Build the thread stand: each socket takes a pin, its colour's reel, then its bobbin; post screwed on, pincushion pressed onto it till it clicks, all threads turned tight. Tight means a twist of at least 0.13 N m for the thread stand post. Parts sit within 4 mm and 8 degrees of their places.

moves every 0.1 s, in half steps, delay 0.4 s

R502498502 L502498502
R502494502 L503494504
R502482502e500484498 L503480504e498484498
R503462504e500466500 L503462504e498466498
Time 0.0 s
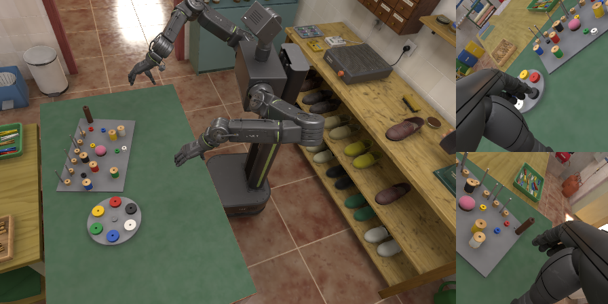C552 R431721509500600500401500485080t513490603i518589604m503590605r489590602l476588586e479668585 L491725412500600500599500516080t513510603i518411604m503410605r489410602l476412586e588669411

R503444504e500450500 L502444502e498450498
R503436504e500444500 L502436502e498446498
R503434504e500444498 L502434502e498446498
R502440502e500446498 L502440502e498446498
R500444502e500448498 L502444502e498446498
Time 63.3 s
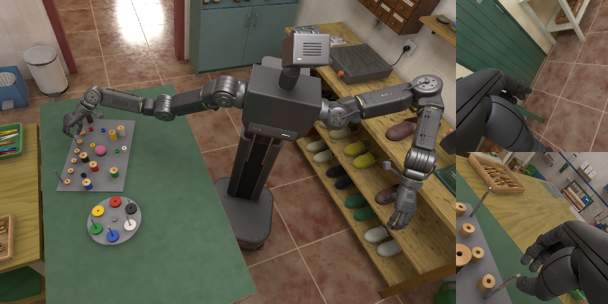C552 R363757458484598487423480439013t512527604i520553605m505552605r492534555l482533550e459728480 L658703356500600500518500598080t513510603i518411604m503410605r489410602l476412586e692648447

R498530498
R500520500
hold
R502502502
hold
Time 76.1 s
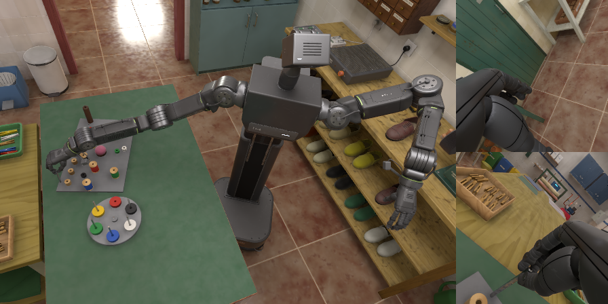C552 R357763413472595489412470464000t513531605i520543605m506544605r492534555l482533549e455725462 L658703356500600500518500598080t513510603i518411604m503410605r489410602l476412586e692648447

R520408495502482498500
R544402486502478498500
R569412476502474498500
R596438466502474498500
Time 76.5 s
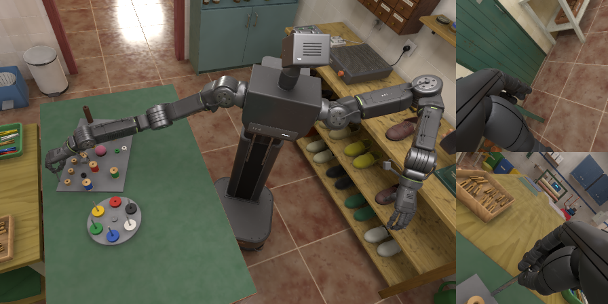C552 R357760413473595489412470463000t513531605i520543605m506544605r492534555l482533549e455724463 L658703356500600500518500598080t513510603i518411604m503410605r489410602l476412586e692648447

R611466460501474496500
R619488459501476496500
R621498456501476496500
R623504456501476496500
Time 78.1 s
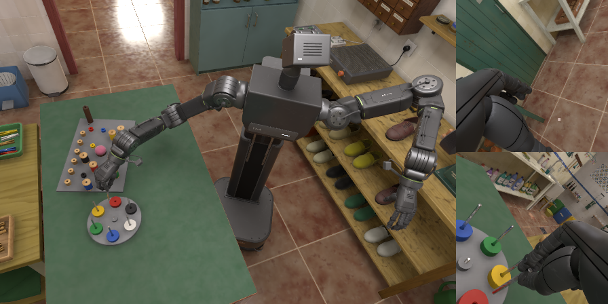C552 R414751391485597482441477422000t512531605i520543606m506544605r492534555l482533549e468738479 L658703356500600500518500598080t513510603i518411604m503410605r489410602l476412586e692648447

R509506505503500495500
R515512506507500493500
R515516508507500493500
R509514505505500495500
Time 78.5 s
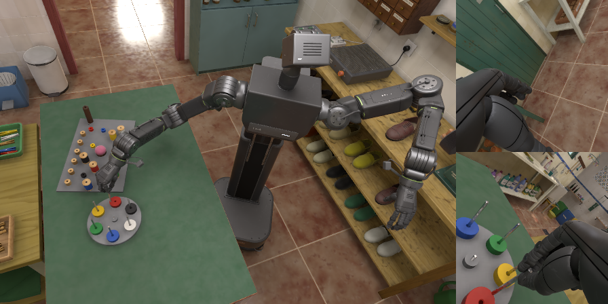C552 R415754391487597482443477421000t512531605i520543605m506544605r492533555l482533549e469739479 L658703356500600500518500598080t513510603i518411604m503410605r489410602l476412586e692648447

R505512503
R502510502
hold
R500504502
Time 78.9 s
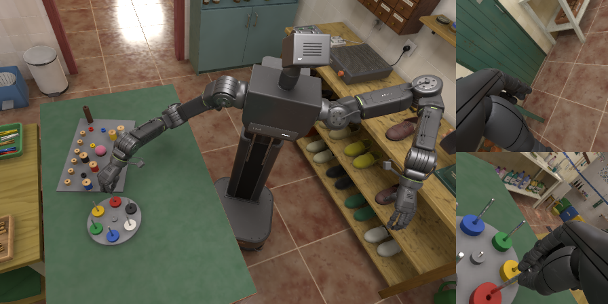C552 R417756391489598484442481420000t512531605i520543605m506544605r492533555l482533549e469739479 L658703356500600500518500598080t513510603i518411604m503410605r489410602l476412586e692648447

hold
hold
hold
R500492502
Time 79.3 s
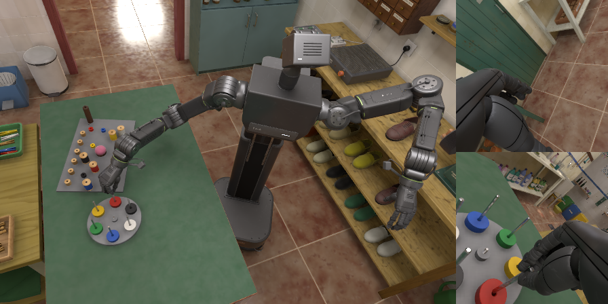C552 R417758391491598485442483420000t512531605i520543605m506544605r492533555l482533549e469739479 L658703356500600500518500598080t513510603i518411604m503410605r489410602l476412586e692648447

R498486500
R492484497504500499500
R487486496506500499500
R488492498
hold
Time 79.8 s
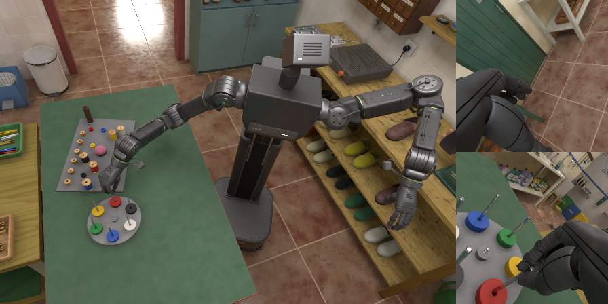C552 R417758391491598486442483420000t512531605i520543605m506544605r492533555l482533549e469739479 L658703356500600500518500598080t513510603i518411604m503410605r489410602l476412586e692648447

R498498502
hold
hold
hold
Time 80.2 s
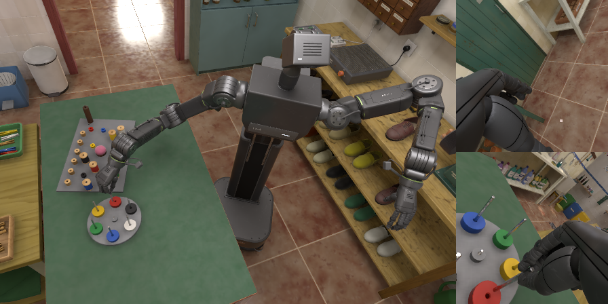C552 R415756391491599488442485420000t512531605i520543605m506544605r492534555l482533549e467737478 L658703356500600500518500598080t513510603i518411604m503410605r489410602l476412586e692648447

R507504503504500499500
R511510505506500497500
R511512505506500497500
R507510503
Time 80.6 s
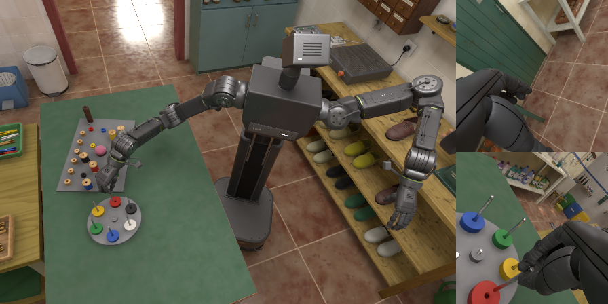C552 R415756391491599488442485420000t512531605i520543605m506544605r492533555l482533549e467737478 L658703356500600500518500598080t513510603i518411604m503410605r489410602l476412586e692648447

R503510504
R500510502
hold
R500502502
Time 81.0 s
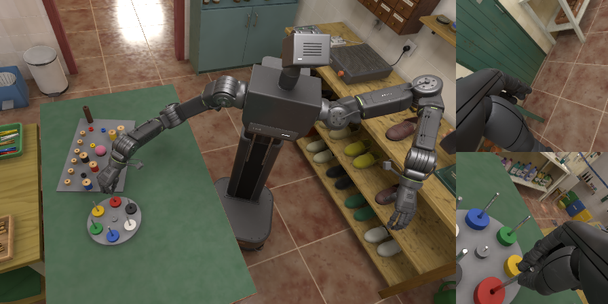C552 R417757391492599491442488419000t512531605i520543605m506544605r492533555l482533549e467737478 L658703356500600500518500598080t513510603i518411604m503410605r489410602l476412586e692648447

hold
hold
R503500504t500501500
R503500506t499500500i500499500
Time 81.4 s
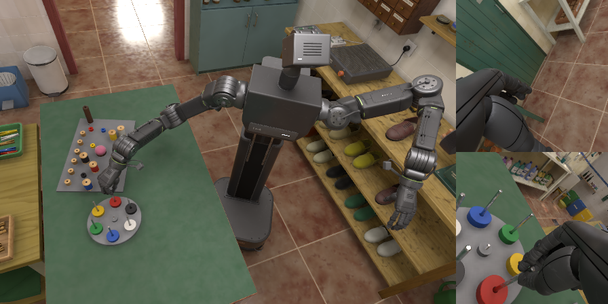C552 R417759391492599491442488419000t512531605i520543605m506544605r492534555l482533549e467737478 L658703356500600500518500598080t513510603i518411604m503410605r489410602l476412586e692648447

R505500507t500499500i500501500m500501500
R503500508t500498500i500502500m500502500
R503496506t500497500i500503500m500503500
R503488504t500497500i500504500m500504500
R503474504496500501500t500496500i500507500m500507500
R501462504494500503500t501498499r500500501
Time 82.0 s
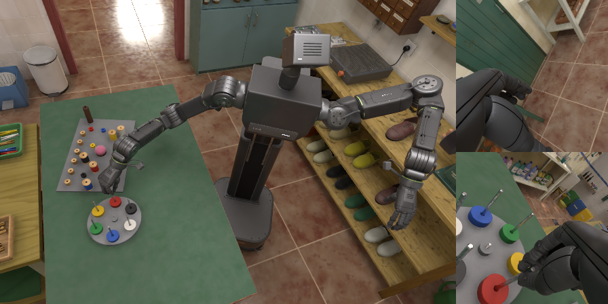C552 R417759392492599491442488419000t512531605i520543605m506544605r492533555l482533549e468738478 L658703356500600500518500598080t513510603i518411604m503410605r489410602l476412586e692648447

R500464512492500503500l500500501
R497472521495500505500i500502500
R497484521
hold
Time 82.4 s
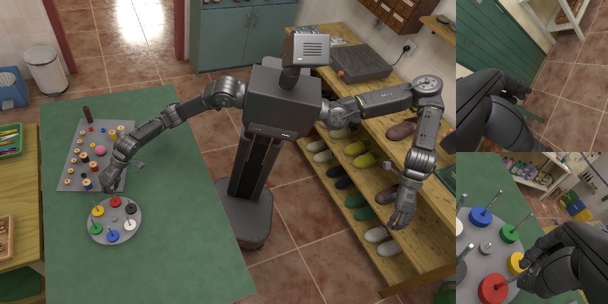C552 R418758392492599491442488419006t512528605i520546605m506547605r492534555l482533549e468738479 L658703356500600500518500598080t513510603i518411604m503410605r489410602l476412586e692648447

hold
hold
hold
R502498502498500500500
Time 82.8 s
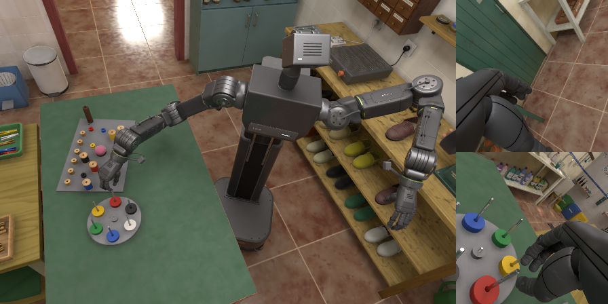C552 R417752394490599487442484420013t513526604i520552605m506552605r492533555l482533550e468737481 L658703356500600500518500598080t513510603i518411604m503410605r489410602l476412586e692648447

R502500502
R505504505
R505512509498500498500
R505516509
R503518506
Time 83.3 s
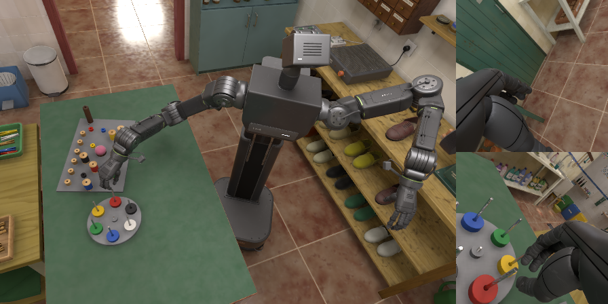C552 R417752395490599487442483420013t513526604i520552605m506552605r492533556l482533550e468737481 L658703356500600500518500598080t513510603i518411604m503410605r489410602l476412586e692648447

R500522502
R498528500
R496534501
R496536499i500501501
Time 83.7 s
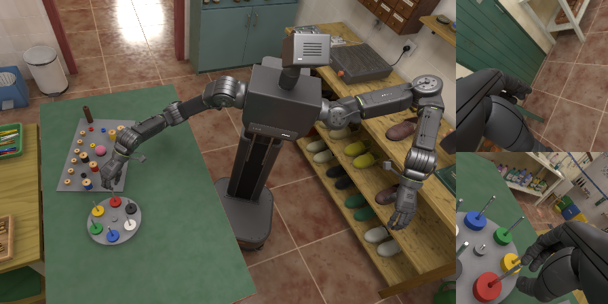C552 R418754396490599486442483420013t513526604i520552605m506552605r492533556l482533550e470738483 L658703356500600500518500598080t513510603i518411604m503410605r489410602l476412586e692648447

R496530499
hold
hold
Ri501502501
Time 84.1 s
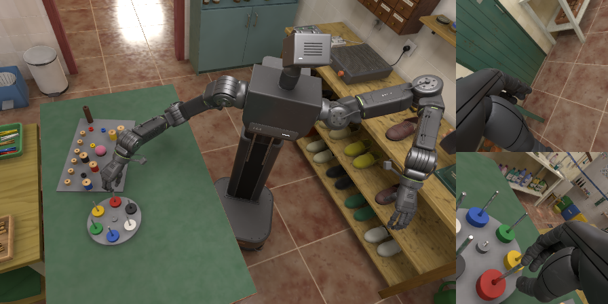C552 R418758396490598485442482420013t513526604i520551605m506552605r492533556l482533550e471739483 L658703356500600500518500598080t513510603i518411604m503410605r489410602l476412586e692648447

hold
R496520501t500496500i501507501m500504500
R494504503t500490500i501515501m500509500
R487490506t500486500i501521500m500513500
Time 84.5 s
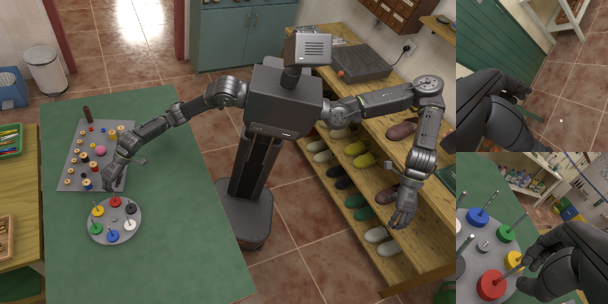C552 R418758396489598484442481421012t513526604i520551605m506552605r492533556l482533550e471740483 L659704357500600500518500598080t513510603i518411604m503410605r489410602l476412586e692648447

R458492516502502500500i499518499m500510500
R427500529500504500500i499505500
R403520544500508500500i499496500
R394532550500508500500
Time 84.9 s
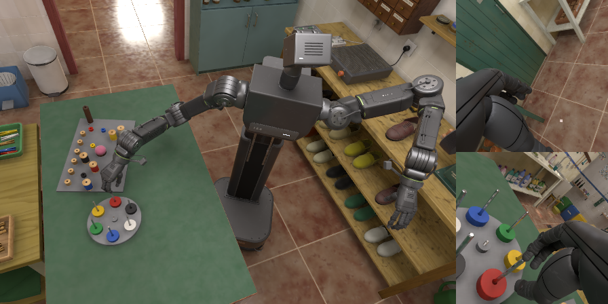C552 R418758396490598484442481420022t513522604i521558605m506556605r492533556l482533550e471740483 L659704357500600500518500598080t513510603i518411604m503410605r489410602l476412586e692648447

R394538548500508502500i500496500
R401538543500506502500
R420532536500506502500
R441524527
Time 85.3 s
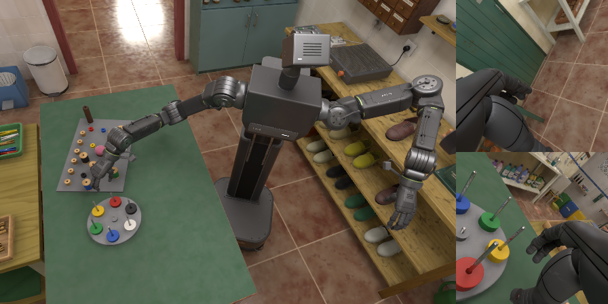C552 R405760401490598485440483422043t513512604i520569605m506566605r492533556l482533550e468737483 L658703356500600500518500598080t513510603i518411604m503410605r489410602l476412586e692648447

R468512517
hold
hold
hold
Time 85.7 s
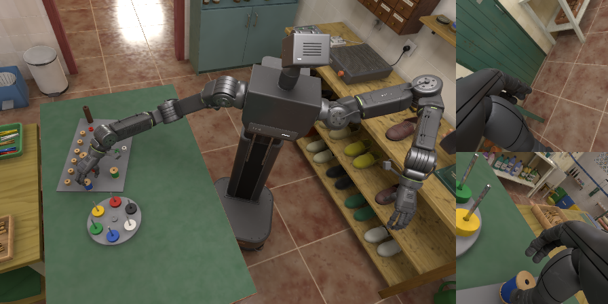C552 R389766408490598486438483424042t513511604i520567605m506566605r492533556l482533550e464733480 L658703356500600500518500598080t513510603i518411604m503410605r489410602l476412586e692648447

hold
R498516498
R495532495500502502500
R495544495
R498544498
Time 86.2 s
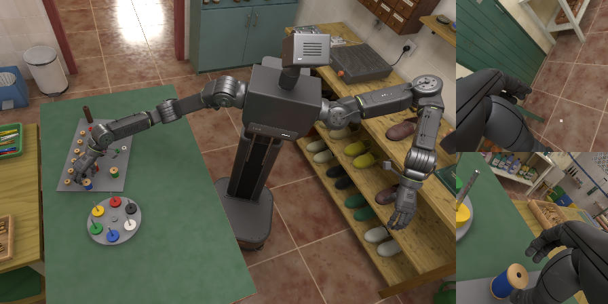C552 R386767409489598486437482424042t513511604i520567605m506566605r492533556l482533550e463732479 L658703356500600500518500598080t513510603i518411604m503410605r489410602l476412586e692648447

R500530502
hold
hold
hold
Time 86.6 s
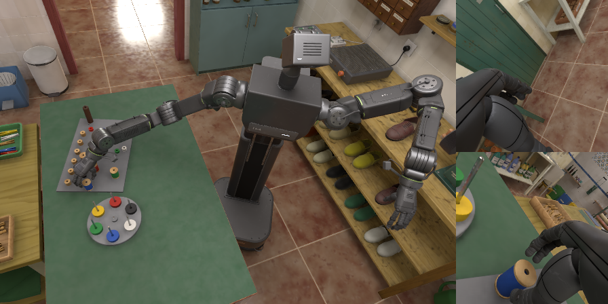C552 R385772408488598486437482425042t513511604i520567605m506566605r492533556l482533550e463733477 L658703356500600500518500598080t513510603i518411604m503410605r489410602l476412586e692648447

Rt500503500i500497500m500497500
Rt500505500i500495500m500495500
Ri500495500
Rt500504500i500495500m500495500
Rt500503500i500496500m500496500
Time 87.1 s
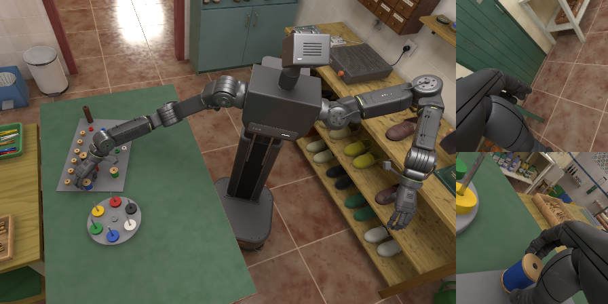C552 R385775408488598486437482425042t513512604i520566605m506566605r492533556l482533550e464734477 L658703356500600500518500598080t513510603i518411604m503410605r489410602l476412586e692648447

Rt500503500i500497500
Rt500499500i500500501m499500500
Rt500503500i500499500m500498500r500500499l500500499
Rt500508499i499496499m500496499r500500498l501500498
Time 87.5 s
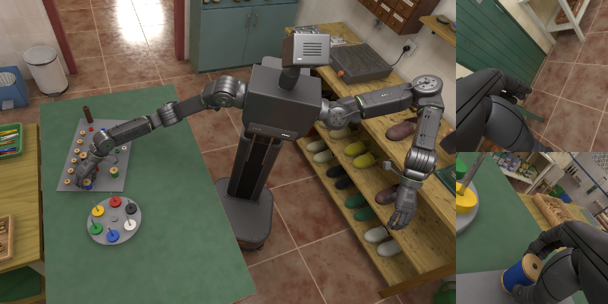C552 R385775408488598486437482425031t513517604i520560605m506560605r492533556l482533550e464734477 L658703356500600500518500598080t513510603i518411604m503410605r489410602l476412586e692648447

Rt501511498i499494498m500494498r500500497
R500496500l501500498
R500480500500498500500t501512498i500494499m500493498r500500498l501500498
R502460500500496500500r500500498
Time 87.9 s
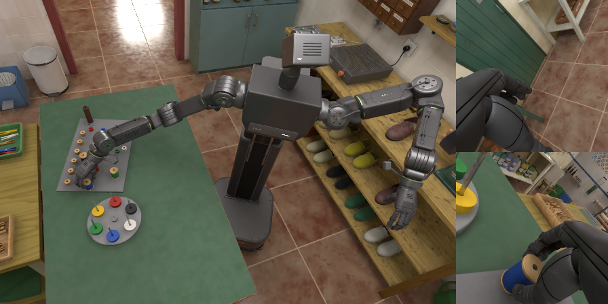C552 R385775408488598486437482425029t513517604i520559606m505559605r492534555l482533550e464734477 L658703356500600500518500598080t513510603i518411604m503410605r489410602l476412586e692648447

R507430495500492500500r500500498l500500498
R512408484500488500500i499495499r500500498l500500498
R523398466500486500500
R533400449500482500500r500500498l500501498
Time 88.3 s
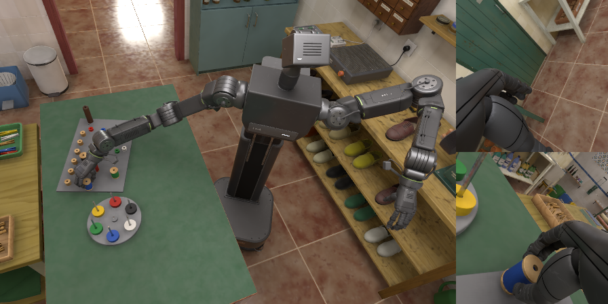C552 R385774408488598486437482424027t513518604i520558605m505558605r492533552l483533547e464734477 L658703356500600500518500598080t513510603i518411604m503410605r489410602l476412586e692648447

R546416429500482500500
R556432415498482500500
R563454404498482500500r500501499l500501499
R566470399498482498500
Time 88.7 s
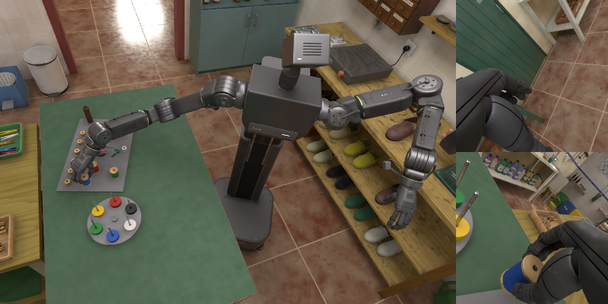C552 R388759405489598486442482420027t513518604i520557605m506558605r492533550l483533545e461730478 L658703356500600500518500598080t513510603i518411604m503410605r489410602l476412586e692648447

R568484397500484498500
R568492397500486498500
R570498395500486500500r499501499l500501499
R568500397498486500500
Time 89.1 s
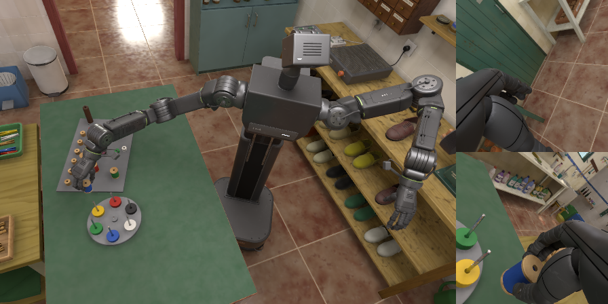C552 R396749392490598485450482415027t513518604i520557605m506558605r492533548l482534544e457726474 L658703356500600500518500598080t513510603i518411604m503410605r489410602l476412586e692648447

R565502402498486500500
R560504411498488500500
R548506428498490500500
R535508448498492500500
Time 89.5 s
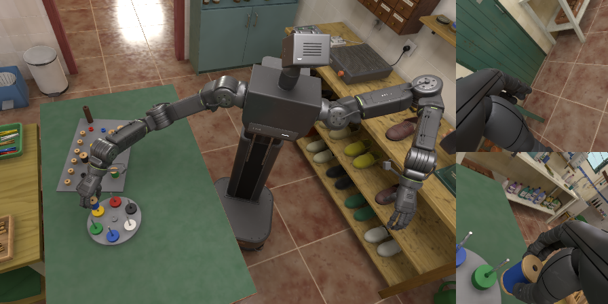C552 R408747371492598485459483411027t513518604i520557605m506558605r492535547l482535543e455725464 L658703356500600500518500598080t513510603i518411604m503410605r489410602l476412586e692648447

R520504473
R508502489
hold
hold
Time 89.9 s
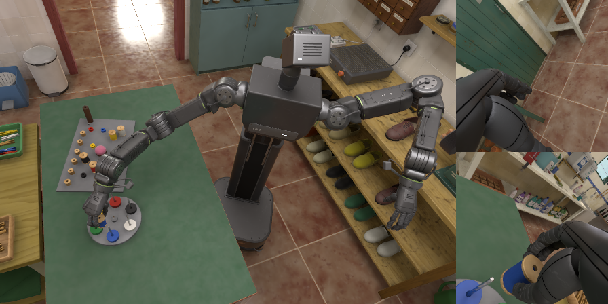C552 R418748356493598484465482408027t513518604i520557605m506558605r491535547l482535542e457726452 L658703356500600500518500598080t513510603i518411604m503410605r489410602l476412586e692648447

hold
R510504511504500497500
R517510518508500497500
R517514518508500497500
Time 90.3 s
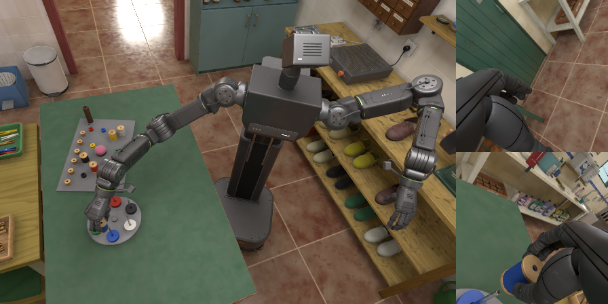C552 R419748354493598483466482408027t513518604i520557605m506558605r491535547l482535542e458727449 L658703356500600500518500598080t513510603i518411604m503410605r489410602l476412586e692648447

R510518513506500497500
R505524507
R503536504
R502552500
R502566498
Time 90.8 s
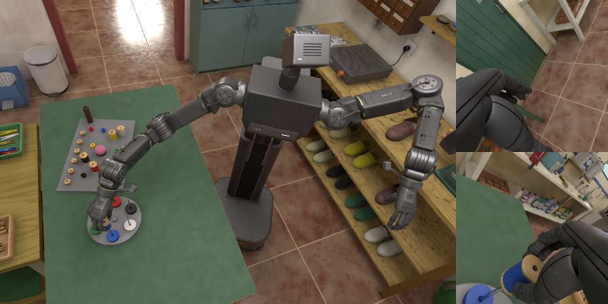C552 R421750355494599486466485407027t513518604i520557605m506558605r491535547l482535542e458727451 L658703356500600500518500598080t513510603i518411604m503410605r489410602l476412586e692648447

R502570498
R502564500
R502550500
R500534502
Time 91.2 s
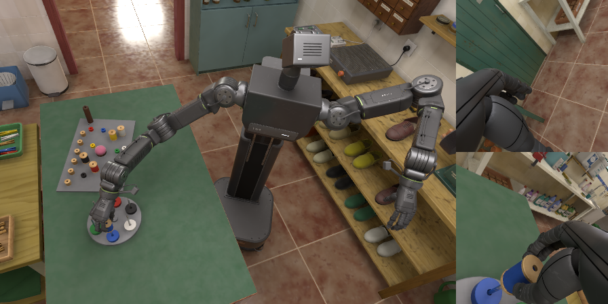C552 R422756356495599487466486407027t513518604i520557605m506558605r491535547l482535542e459729451 L658703356500600500518500598080t513510603i518411604m503410605r489410602l476412586e692648447

R500518502
hold
hold
R500500502
